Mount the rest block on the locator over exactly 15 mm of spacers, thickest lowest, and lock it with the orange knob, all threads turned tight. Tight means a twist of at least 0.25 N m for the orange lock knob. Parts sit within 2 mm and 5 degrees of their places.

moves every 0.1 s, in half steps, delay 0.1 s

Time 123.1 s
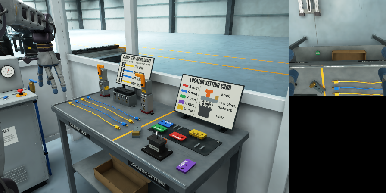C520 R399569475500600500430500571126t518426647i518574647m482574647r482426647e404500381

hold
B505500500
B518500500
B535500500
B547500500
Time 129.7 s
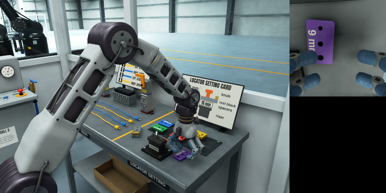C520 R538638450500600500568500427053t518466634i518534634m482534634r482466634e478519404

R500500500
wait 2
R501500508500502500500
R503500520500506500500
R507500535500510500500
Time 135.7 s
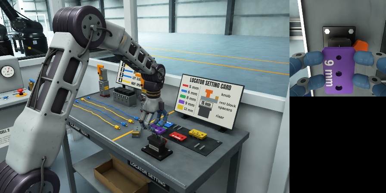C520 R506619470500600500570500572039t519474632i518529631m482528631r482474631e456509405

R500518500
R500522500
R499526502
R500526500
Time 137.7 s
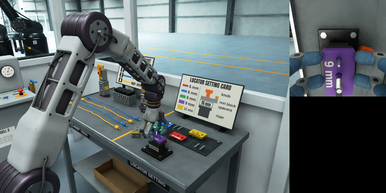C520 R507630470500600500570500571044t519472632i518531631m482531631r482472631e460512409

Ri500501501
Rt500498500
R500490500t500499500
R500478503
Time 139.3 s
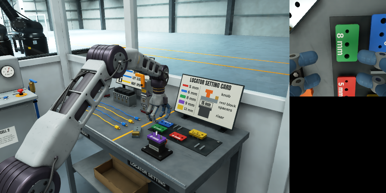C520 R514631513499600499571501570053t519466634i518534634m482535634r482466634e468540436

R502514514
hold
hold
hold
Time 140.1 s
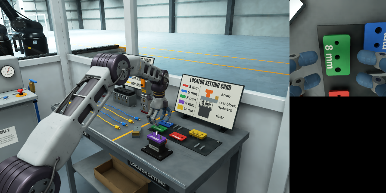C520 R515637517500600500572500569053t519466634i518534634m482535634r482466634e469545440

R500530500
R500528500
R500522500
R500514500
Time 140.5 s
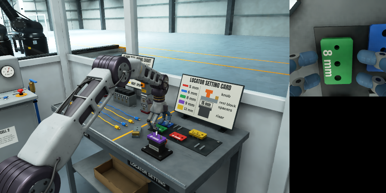C520 R515643517500600500571500570053t519466634i518534634m482535634r482466634e470548441

R500506500
hold
Rt500502498i500498498m500498498r500502498
Rt500505497i500495497m500494497r500505497
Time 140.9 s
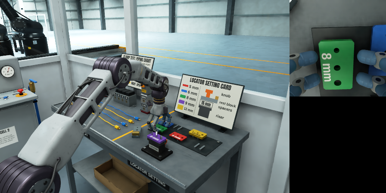C520 R515645517500600500571500570053t519466634i518534634m482535634r482466634e470548441

Rt500508497i500492497m500491497r500508497
Rt500510499i500490499m500490499r500510499
Ri500494500m500494500r500505500
Rt500496501i500497498m500496498r500503499
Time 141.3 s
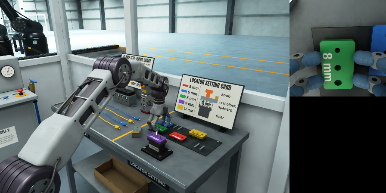C520 R515645517500600500571500570040t519473631i518528631m482528631r482473631e470548441

Rt500498500i500494497m500494497r500505497
Ri500495497m500495497
Rt500501499
Rt500502499i500495498m500495498r500507497
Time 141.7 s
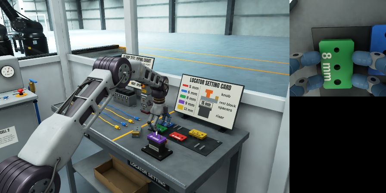C520 R515645517500600500571500570040t519471632i518527630m482527630r482472630e470548441

Ri500494498m500494498r500508497
Rt500503499i500493498m500493497r500509497
R498500499500498500500m500492497r500510497
R500500497500496500500t500504499i500491497m500491497r500511496
R499500494500490500500m500490497r500512496
R500500490500484500500t500505498i500490496m500489496r500513495
R498500489500480500500t500506498i500489496m500488495r500514494
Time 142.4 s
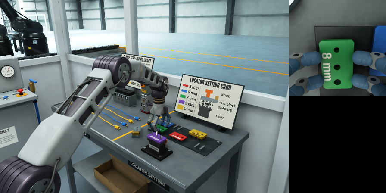C520 R515645516500600500568500574039t519471631i518527630m482526631r482472631e470548441

R499500487500476500500i500488496r500515494
R498500489500478500500t500507497i500487495m500487494
R498500489500482500500m500486494r500516493
R497500493500488500500t500508497i500485494m500485493r500517492
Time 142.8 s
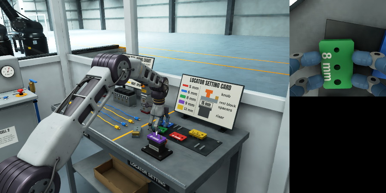C520 R514645514500600500555500583039t519471631i518527630m482527631r482472631e470545439

R501500496500492500500t500509497m500484493r500518492
hold
hold
hold
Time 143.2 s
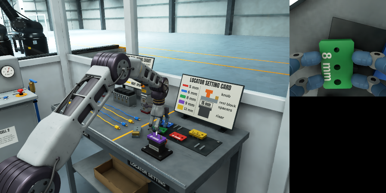C520 R514645513500600500551500586040t519471631i518527630m482527631r482471631e469544439

Rt500504498i500492497m500492497r500510496
Rt500500499i500499500m500499500r500501500
Rt500499500i500501500m500501500r500499500
hold
Rt500498500i500502500m500502500r500498500
Rt500498500i500503500m500503500r500498500
Rt500495502i500506502m500506502r500495503
Rt500496502i500506503m500506503r500495503
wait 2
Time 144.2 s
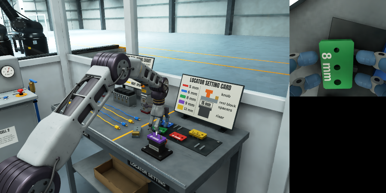C520 R514645513500600500551500586051t519466633i518533633m482533633r482466633e469544439

R500496500
R500488500500498500500
R500476503500490500500
R501466506500478500500
R502468511501458498500
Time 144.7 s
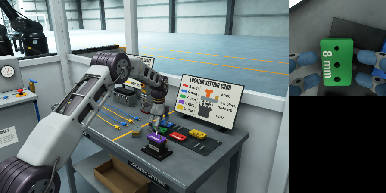C520 R514642513500600500549500587053t519466633i518534633m482534634r482466634e469543438

R506480516501438498500
R508494520501420498500
R510498524500410497500
R509500526501406496500
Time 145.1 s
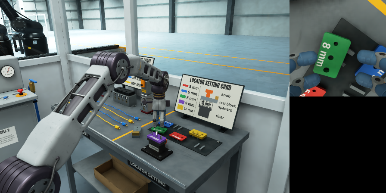C520 R515638516501600501509499600053t519466633i518534633m482534634r482466634e469544439

R509502526501404496500
R508500523501404496500
R508500523499404494500
R510498524499404494500
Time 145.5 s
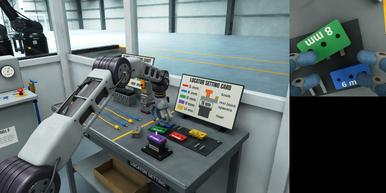C520 R517638522503600503443499582053t519466633i518534633m482534634r482466634e470549442

R509502526499404494500
R509502526499404494500
R510500524497404493500
R510500524497404493500
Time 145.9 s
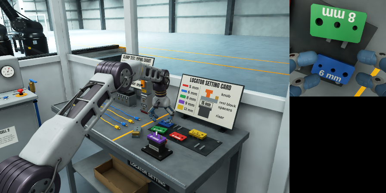C520 R519638527504600505404503526053t519466633i518534633m482534634r482466634e470554444

R507500525497404493500
R507500525497408493500
R507502522496416492500
R506502516497434493500
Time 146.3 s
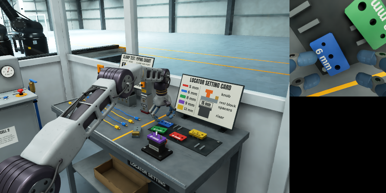C520 R521637532506600506409508459053t519466633i518534633m482534634r482466634e471560447

R505500511499456494500
R504498505500476497500
hold
hold
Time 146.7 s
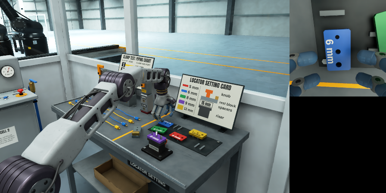C520 R522638534507600507430510430053t519466633i518534633m482534634r482466634e472564448

hold
R499508502
R499516502502500501500
R499526502500498503500
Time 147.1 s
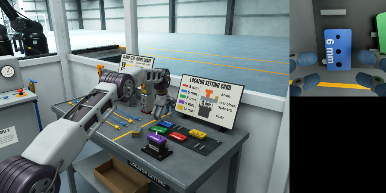C520 R522639535507600507430510429053t519466633i518534633m482534634r482466634e472564449

R500528500
R500532503
R502528501
R502522501
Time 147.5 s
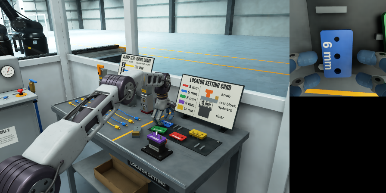C520 R522645535506600507431509429053t519466633i518534633m482534634r482466634e472567449

R502512501
hold
hold
hold
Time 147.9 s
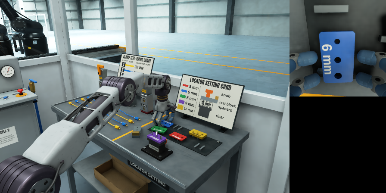C520 R522647535506600507430509429053t519466633i518534633m482534634r482466634e473569450

Rt500505497i500496497m500497497r500504497
Rt500508497i500493497m500493497r500507497
Rt500510498i500490498m500490498r500510498
Rt500508499i500494499m500490499r500510499
Rt500504500i500500499m500499500r500505500
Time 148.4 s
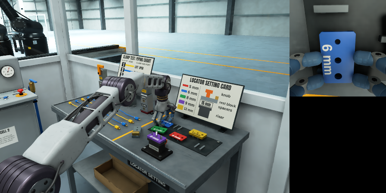C520 R522647535506600507430509429039t519473631i518528631m482528631r482473631e473569450

Rt500506498i500495498m500495498r500504498
Rt500508497i500491497m500491496r500507497
Rt500508496i500489496m500490495r500507496
Rt500509496m500489495r500508496
Rt500510496i500488496m500488495r500509496
hold
Rt500511495i500486495m500486494r500511495
hold
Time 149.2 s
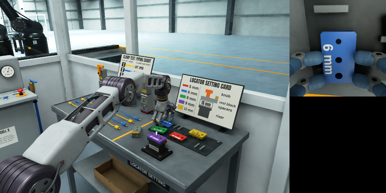C520 R522647535506600507431509429039t519474632i518529631m482528631r482474631e473569450

R500498500t500512494i500484494m500485493r500513494
R500492500
R499480494502508501500t500513494i500483493m500483493r500514493
R497464483502520501500i500482492m500482492r500515493
R495446469500540503500t499514493i500481492m500481492r500516493
R493430454501560506500
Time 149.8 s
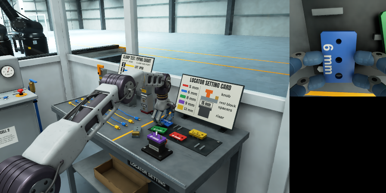C520 R522643534506600507426509433039t519474632i518529631m482528631r482474631e472564448

R491422440503576507500
R490420431503586507500
R489428429503592507500
R489442429501594508500
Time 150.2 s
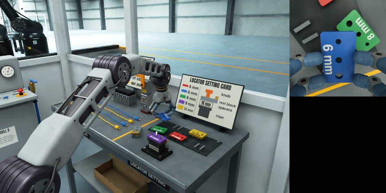C520 R520628522505600506402506479039t518474632i518529631m482529631r482474631e469545439

R489458429500594507500t501515493i500480492m500480491
R489474429500594507500
R487484428501594506500
R487494428501594506500
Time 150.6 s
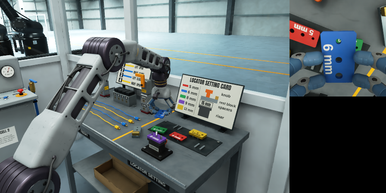C520 R518618507504600505411501546039t519474632i518529631m482528631r482474631e466529428

R489498429499594504500
R490500427498594506500
R489500429499594504500
R489500429499594504500
